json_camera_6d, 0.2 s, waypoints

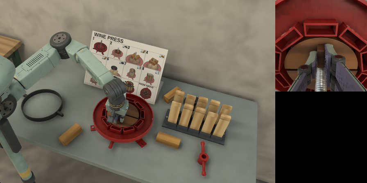R -83 123 1207, 1 54 84, -94 -27 19, 11. Base. Camera 1068, 6 -69 -72
{"arm": {"position": [-0.083, 0.123, 1.207], "rotation": [-0.329, 0.800, -0.502, -0.944, -0.271, 0.188], "gripper": 0.011}, "base": [0.000, 0.000, 0.000]}

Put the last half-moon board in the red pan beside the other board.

{"arm": {"position": [-0.083, 0.123, 1.207], "rotation": [-0.329, 0.799, -0.503, -0.944, -0.270, 0.189], "gripper": 0.027}, "base": [0.000, 0.000, 0.000]}
